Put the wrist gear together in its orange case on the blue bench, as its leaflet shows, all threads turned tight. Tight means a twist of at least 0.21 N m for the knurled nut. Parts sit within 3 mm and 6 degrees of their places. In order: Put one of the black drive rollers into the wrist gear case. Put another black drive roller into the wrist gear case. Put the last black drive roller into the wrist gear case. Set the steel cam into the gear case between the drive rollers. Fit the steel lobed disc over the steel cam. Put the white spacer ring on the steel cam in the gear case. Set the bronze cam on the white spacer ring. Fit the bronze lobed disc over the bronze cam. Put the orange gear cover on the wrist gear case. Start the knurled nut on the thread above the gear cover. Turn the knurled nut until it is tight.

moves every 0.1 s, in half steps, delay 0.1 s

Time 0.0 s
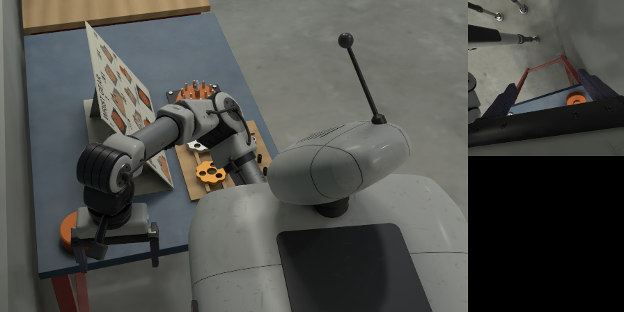C544 R451733421499600500401499489110e492710493

hold
B504503500
B514510500
B527519500
B538527500
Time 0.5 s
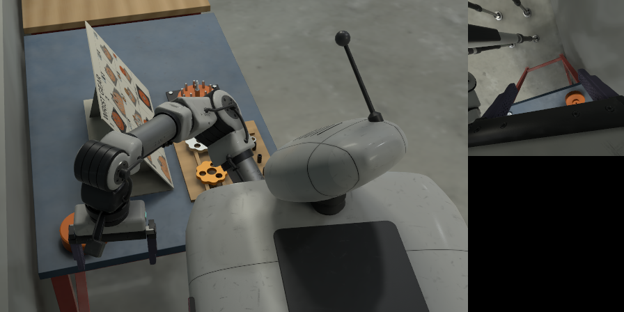C544 R449732424499600500401499489110e491710495

B545532500
B548534500
B545532500
B538526500
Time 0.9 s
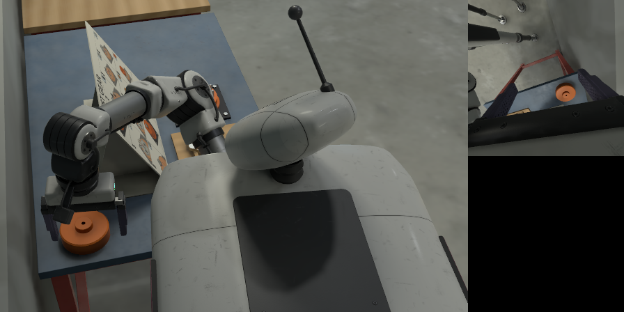C544 R434733441499600500401499489110e477710511

B527518500
B513509500
hold
hold
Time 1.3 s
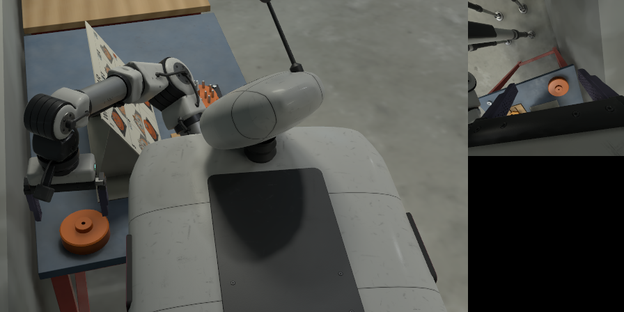C544 R425733450500600500401500489110e467710522

hold
hold
hold
hold
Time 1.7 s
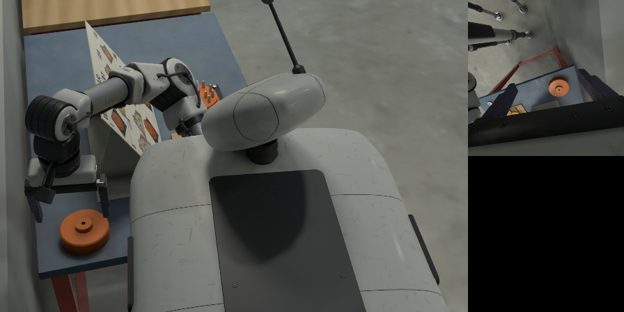C544 R426733449499600500401499489110e467710521

hold
B499498500
B498494500
B498489500
B497484500
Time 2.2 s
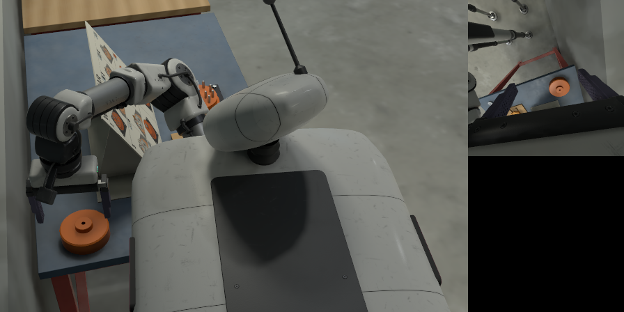C544 R427733449499600500401499489110e468710521

B495480500
B494475500
B493471500
B492467500
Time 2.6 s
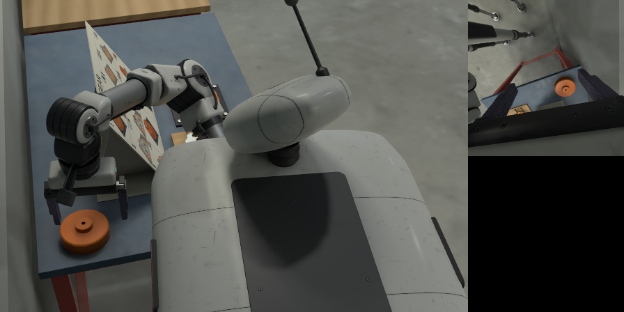C544 R436733448499600500401499489110e476710520

B491464500
B491461500
B491458500
B490456500
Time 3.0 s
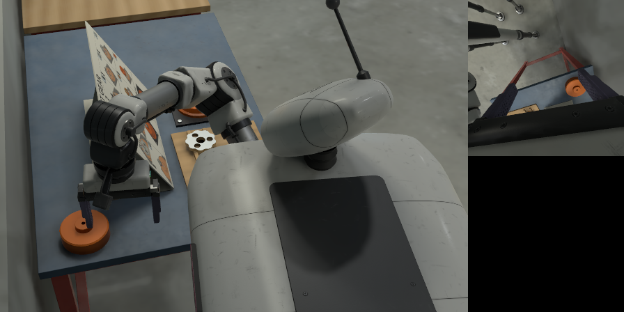C544 R452733446499600500401499489110e491710518

B489455500
B489455500
B489455500
B490455500
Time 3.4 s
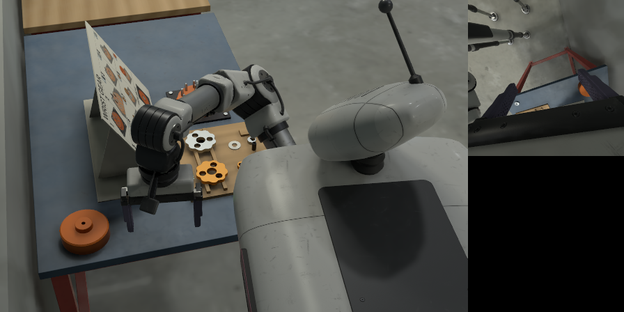C544 R471733444499600500401499489110e510710516

B490455500
B490456500
B490459500
B491462500
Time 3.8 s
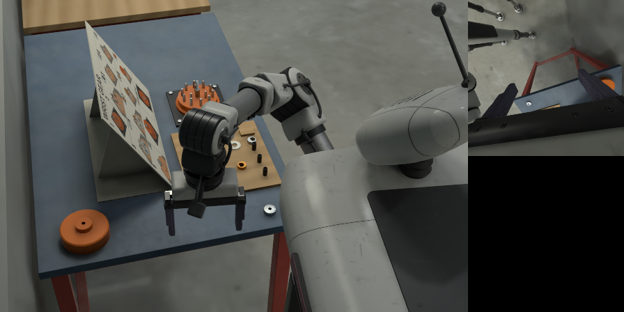C544 R490733442499600500401499489110e529710514

B491465500
B492468500
B493471500
B495476500
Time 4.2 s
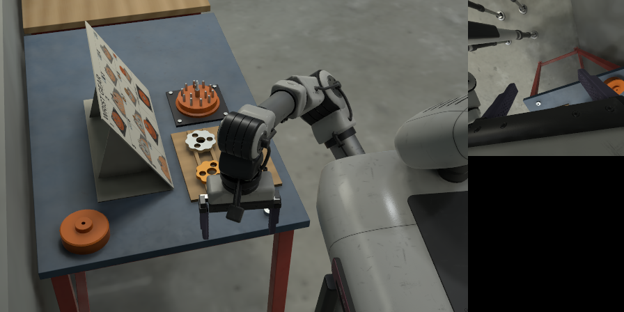C544 R504732440499600500401499489110e544710512

B496480500
B497485500
B497490500
B498495500
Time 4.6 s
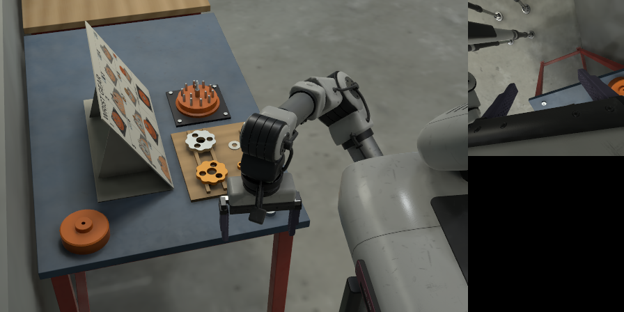C544 R512732439499600500401499489110e553710511

hold
hold
hold
hold
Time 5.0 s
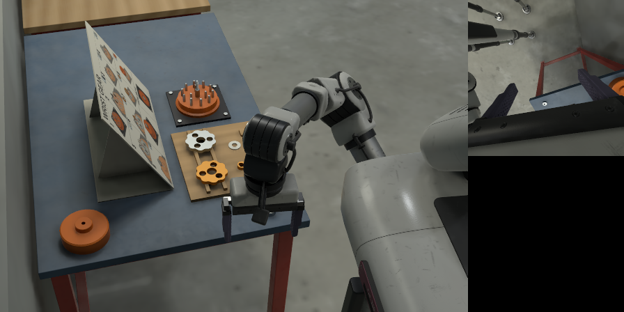C544 R513733439499600500401499489110e554710511

hold
R495502506500502500500
R477506527497510500500
R450514562493526502500
R420524608490542505500
R406540659490556505500
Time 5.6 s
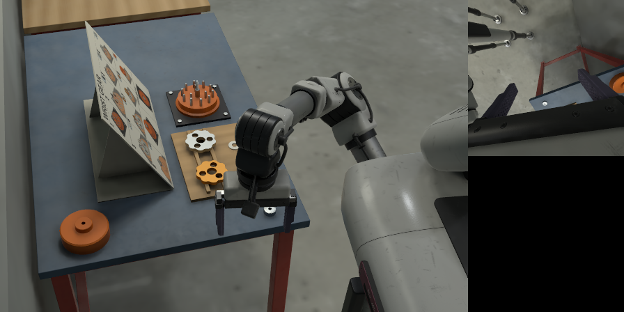C544 R508734445499600498400499497110e555713514

R406560709490568505500e557568572
R423584756492576503500e571582577
R457606790495582503500e589588574
R502626805498584499500e599586563
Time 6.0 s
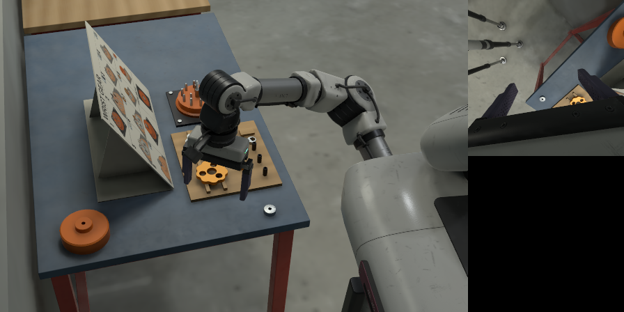C544 R490746485494600492409497542110e566726528

R547638798504582495500e603588552
R586642771505574491500e601584539
R607634729506564490500e590574527
R609614677506550490500e579558515
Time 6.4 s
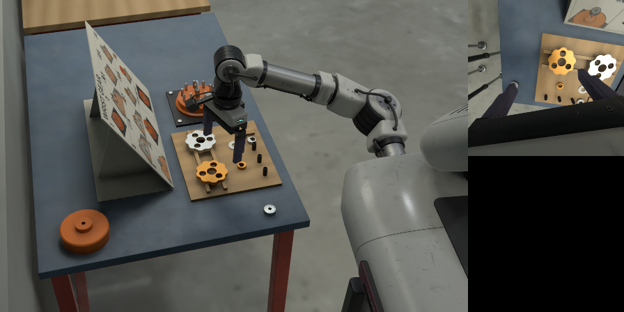C544 R498773545494600496446500584110e586744539

R590584622505536491500e560542507
R559550569505520494500e537526503
R525520526503508497500
hold
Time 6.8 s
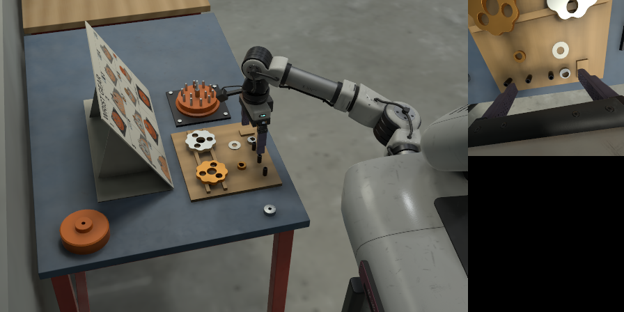C544 R516791572500600499471501596110e598753541

R500500500
R500500500
R500500500502500501460
R499502502502500501460
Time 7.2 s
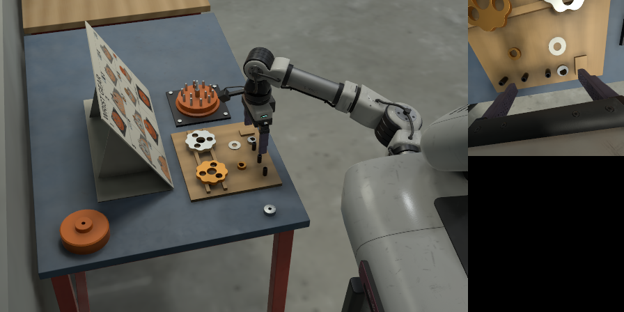C544 R517792573500600500471500596110e599753541

R499504502500500500460e501488498
R499508502e498480499
R499506502500500500460e501484498
R500506503500500500460e504492498
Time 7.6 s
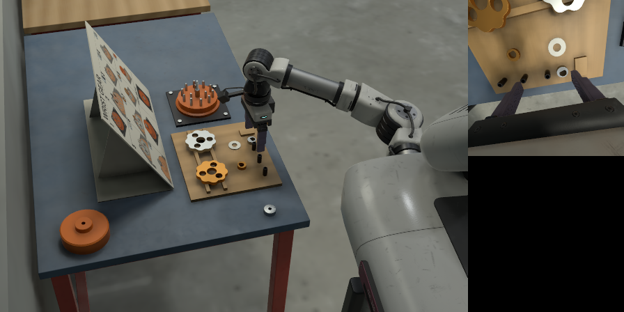C544 R517793573500600500471500596080e599751541

R500506503500500500460
R500506503500500500470
R499508502
R499508502
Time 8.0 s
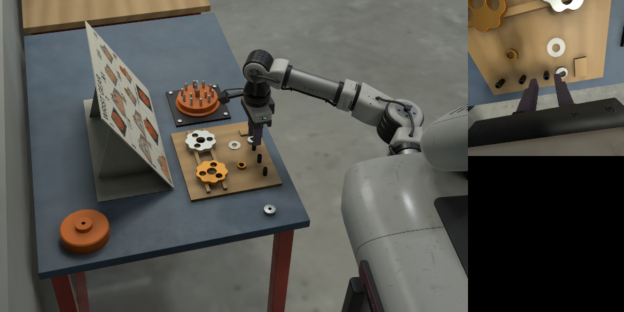C544 R517794574500600500471500596028e599751540

R499508502
R499514502
R500520500
R500522500
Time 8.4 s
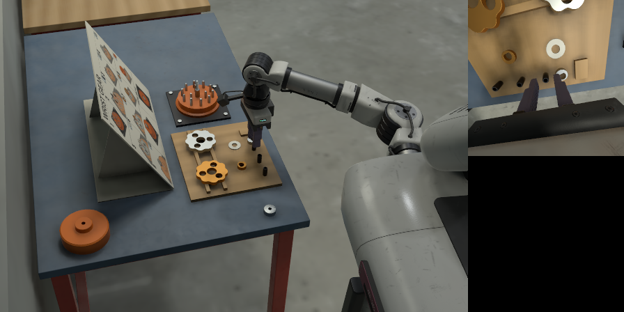C544 R516797574500600500471500596028e599752541

R500518500
R500512500
hold
hold
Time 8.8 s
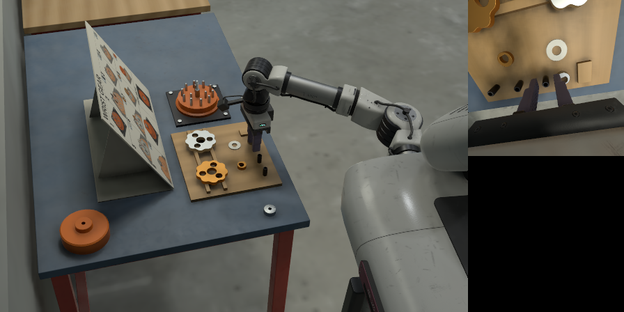C544 R516800574500600500471500596028e600753541

R500500500502500501472
hold
hold
hold
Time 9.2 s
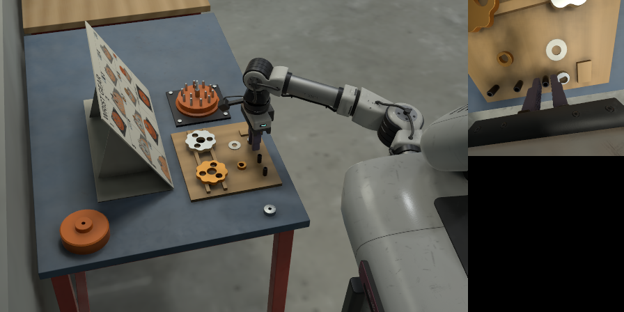C544 R517800574499600501471499596012e600754541

hold
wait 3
R500478500
R500454500
R504428501
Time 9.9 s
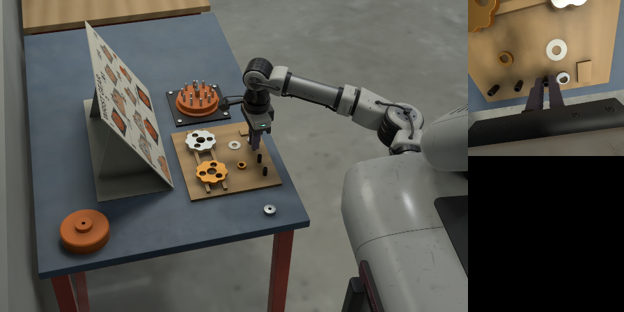C544 R517799574500600501471499596011e600753541

R515414505e499444492
R532412515498504499500e516432485
R554420523498510499500
R575440532500526500500
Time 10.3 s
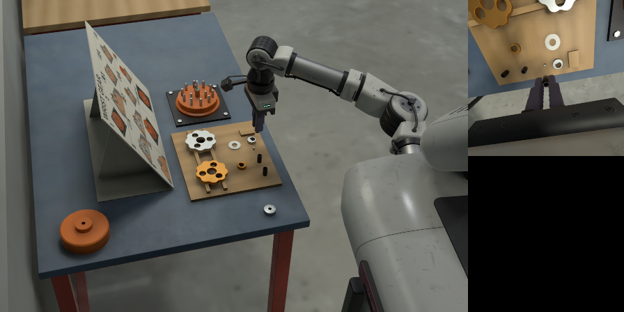C544 R520782575500600501472499596011e601742539

R588460539500540500500
R595478542500544500500
R598488542500542500500
R600496543500538500500
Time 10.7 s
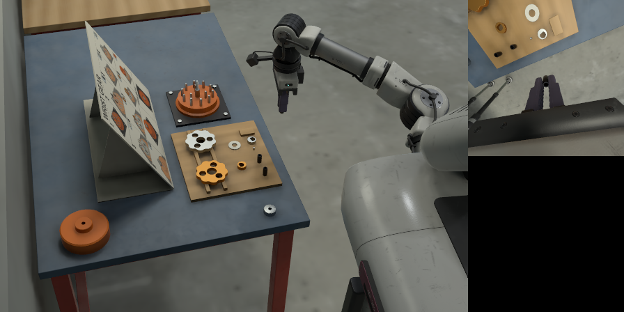C544 R537773582499600500495500600011e611737536

R600500543498536499500
R599500545500536497500
R599500545501536498500
R600500543500536500500
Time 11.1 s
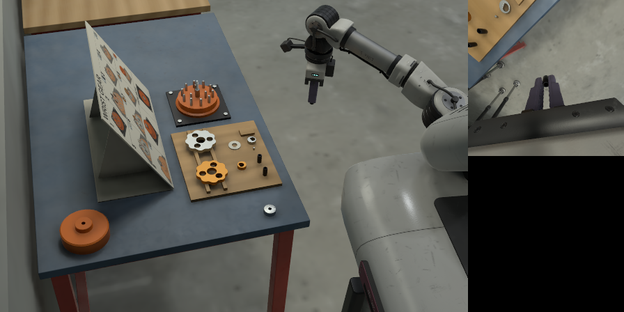C544 R557772591500600500522500598011e623736533

R600500543500536500500
R600500543500536500500
R600500543501536498500
R600500543500536500500
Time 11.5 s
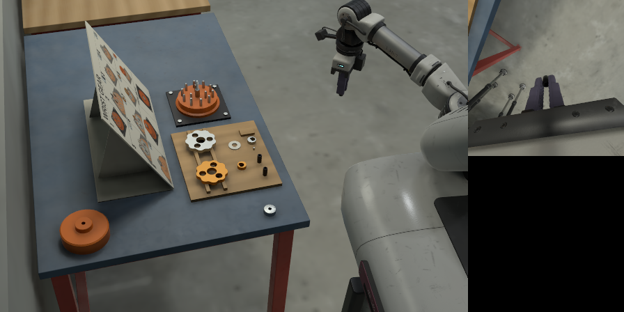C544 R578772600500600500546500589011e631736530

R597500544500536500500
R591500541500534500500
R581500535501530498500
R562500526501522498500
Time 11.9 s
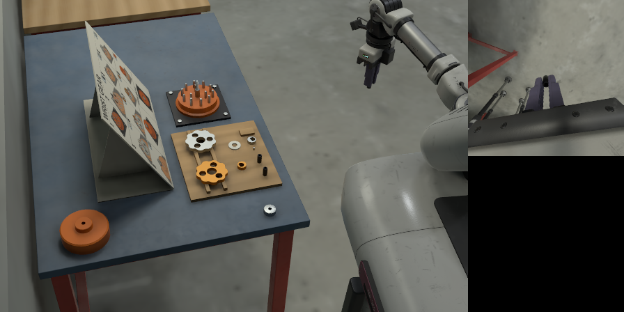C544 R598772609499600500567500574011e634737529

R544500519501514498500
R522500511500508500500
hold
hold
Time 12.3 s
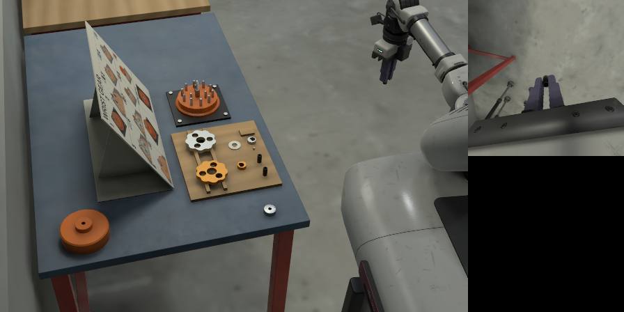C544 R608772613500600500576500565011e634737529

hold
B501501501
B505504508
B513509522
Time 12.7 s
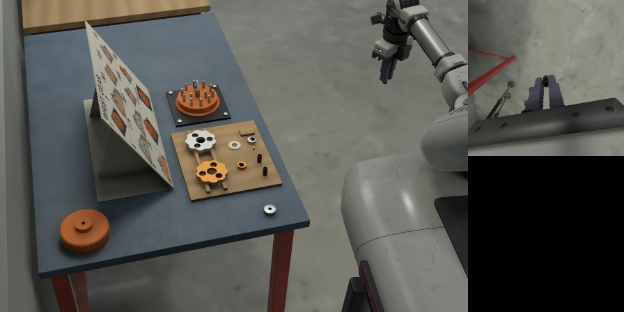C544 R608772613500600500576500565011e633737529

B522516539
B530523553
B535529563
B539532569
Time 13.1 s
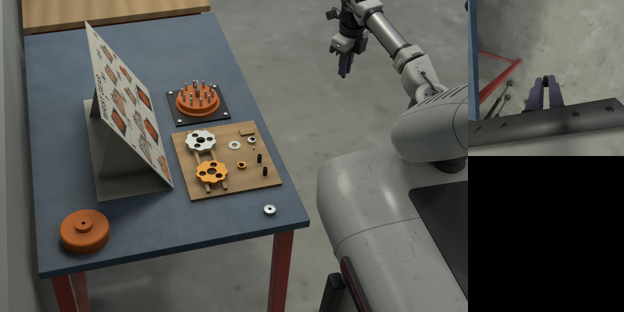C544 R573772621499600500568500574011e613737539

B540533572
B539531570
B535528563
B529523553
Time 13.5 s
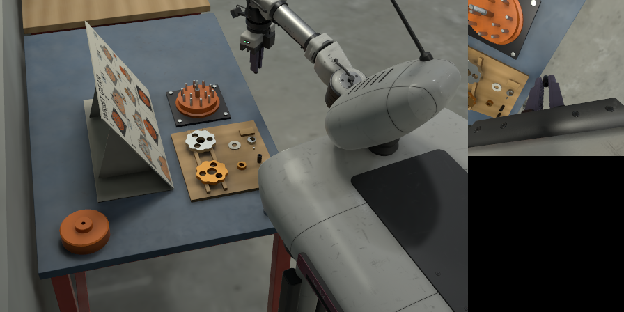C544 R512773624500600500551500586011e568737552

B522517539
B513510524
hold
hold
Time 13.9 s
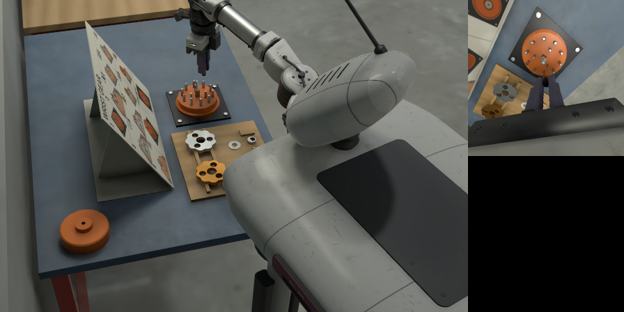C544 R481773621500600500542500591011e540737555

hold
hold
hold
hold
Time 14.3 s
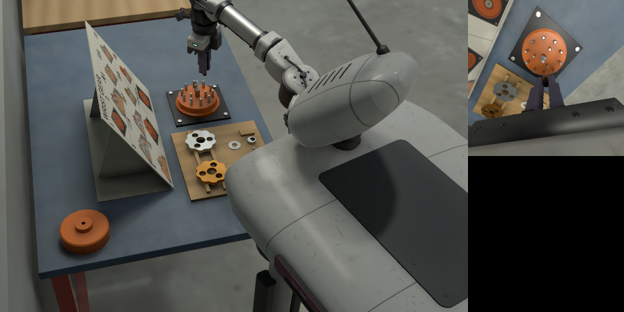C544 R482772621500600500543500590011e540737555

hold
hold
R500514500
R503530500
R503542500
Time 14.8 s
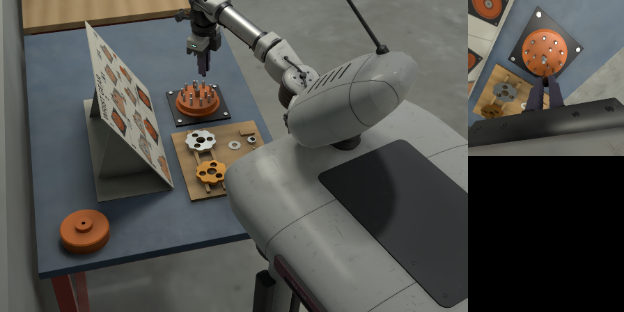C544 R482774621500600500543500590011e540737555

R502542501
R500536500
R500528500
R500516500
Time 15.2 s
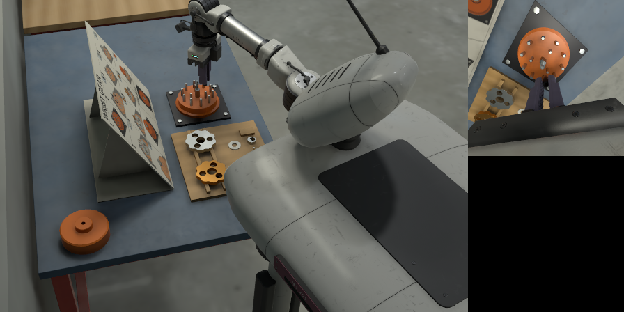C544 R483782621500600500543500590011e543741556

hold
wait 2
R500502500
R500506500
R502512501
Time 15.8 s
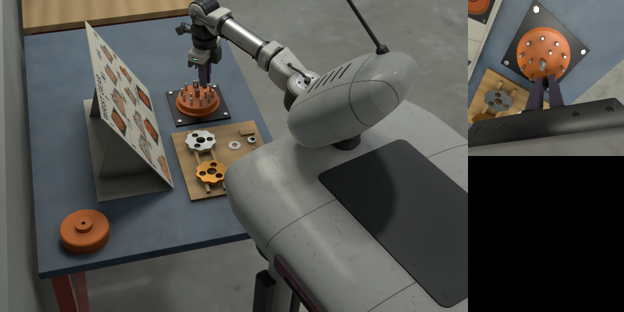C544 R483784621500600500543500590011e544742556

R502512504
R502512504
R500512503
R500512500
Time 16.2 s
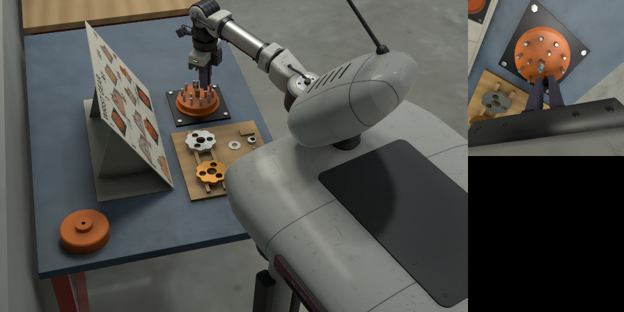C544 R483786621500600500543500590011e544743556

R500512500
R500510500
R500512500
R500512500
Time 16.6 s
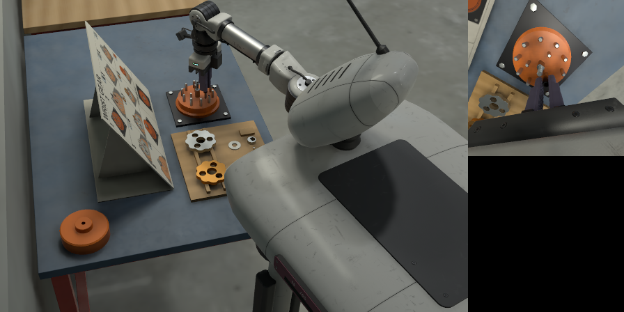C544 R483788621500600500543500590011e544744556

R500512500
R500512500
R500514500
R500514500
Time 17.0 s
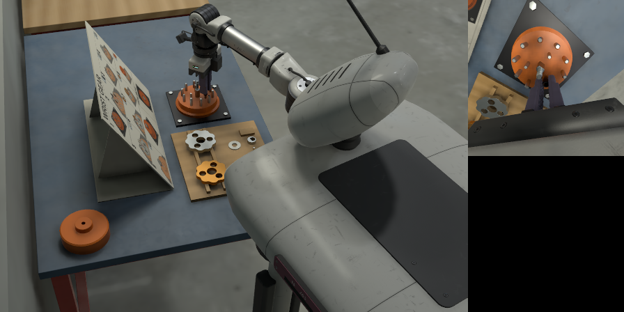C544 R483791621500600500543500591011e545746557

R500512500
R500510500
R500506500
hold
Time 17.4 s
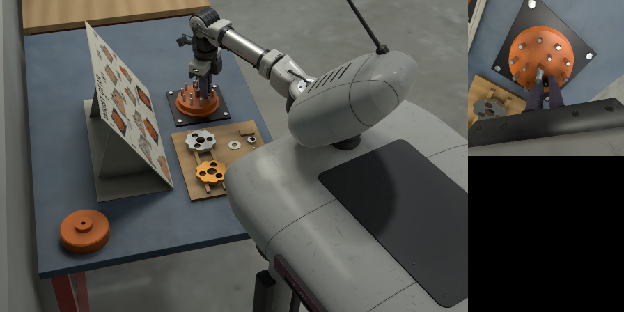C544 R483793621500600500543500590011e545747557

hold
R500504500500500500510
R500504500500500500507
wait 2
R500488500
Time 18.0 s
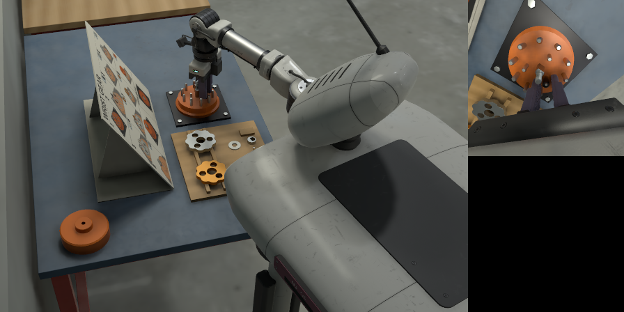C544 R483794621500600500543500590018e546747557

R500468500
R500450500
R500442500
R505444491
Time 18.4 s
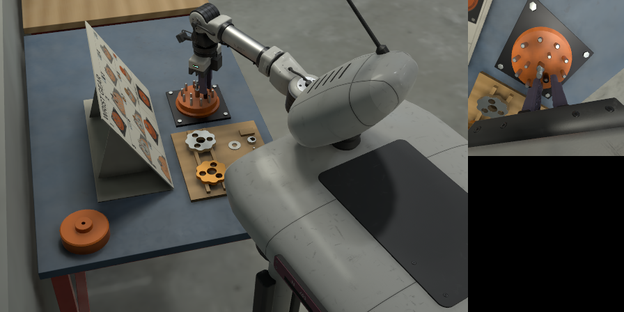C544 R483788621500600500543500590018e545744556

R512454476
R528468455500498500510
R543480434500494500500
R553486416498490499500
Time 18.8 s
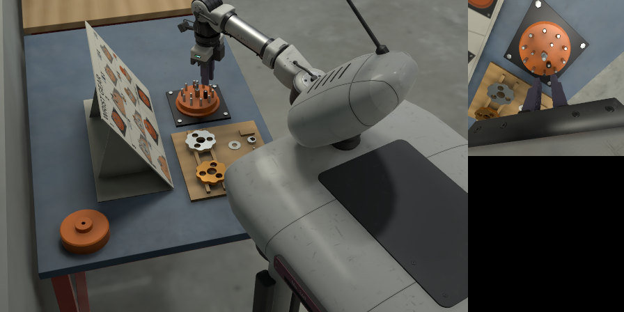C544 R486779617500600501542500591018e549739555

R559492406498488499500
R559496403498490499500
R560500402498490499500
R560500402498490499500
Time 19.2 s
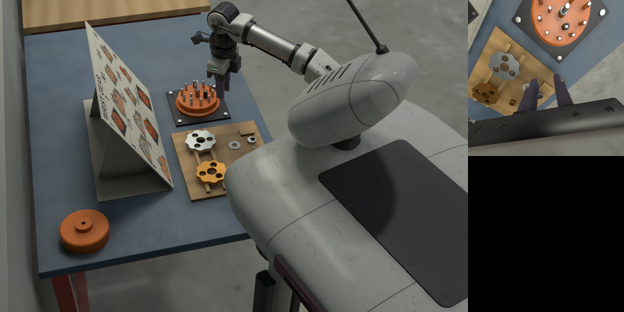C544 R497777599500600501536499593028e570738549

R560502402497490500500
R560506402497490500500e582498447
R559512403497488500500e580484437
R555522408498490499500e575492437
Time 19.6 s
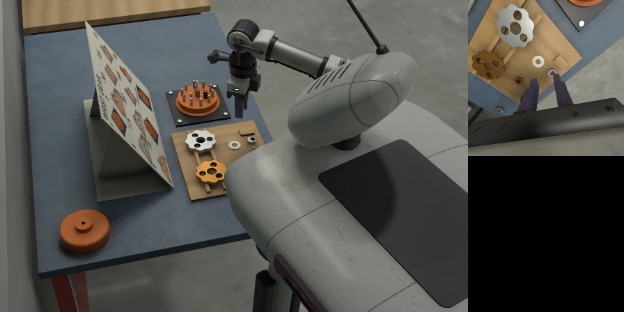C544 R509777579500600501529499596028e588737539

R548536420498492499500e563510448
R537548442
R520546467
R510534485
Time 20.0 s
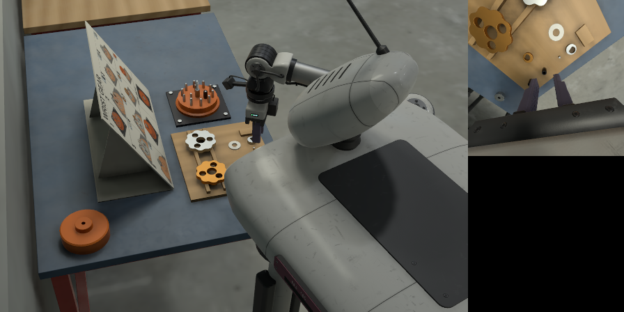C544 R519784563501600501523499597028e601738528

R502516494
hold
hold
R503516503
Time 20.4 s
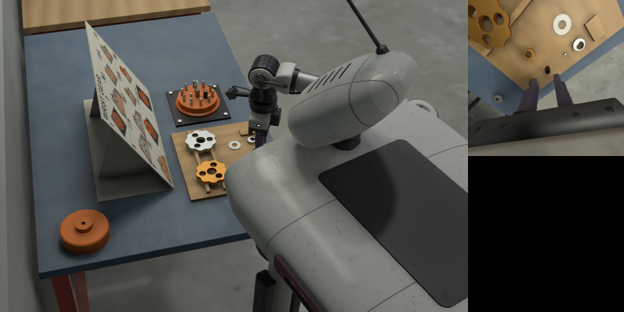C544 R520788561501600501523499597028e603740527

R507530504
R507536504
R504532501
R502520501
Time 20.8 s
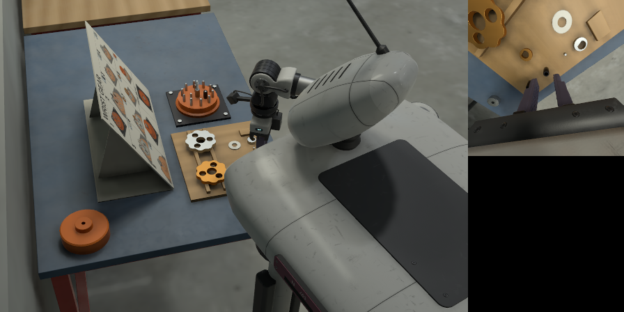C544 R521793561501600500523500597028e604743527

hold
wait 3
R498500499
hold
hold
